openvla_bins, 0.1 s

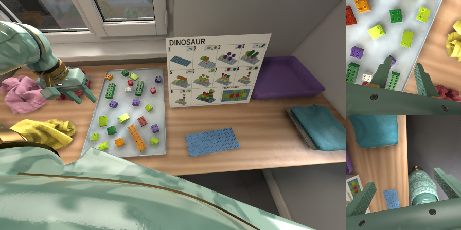R 558 10 168, 0 49 87, 24 85 -47, 110. L -331 -59 438, 1 47 88, -99 13 -6, 44. Base. Camera 508, 0 -48 -87

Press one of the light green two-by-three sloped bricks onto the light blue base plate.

128 128 128 128 128 128 255 128 130 131 128 128 128 101 128 128 128
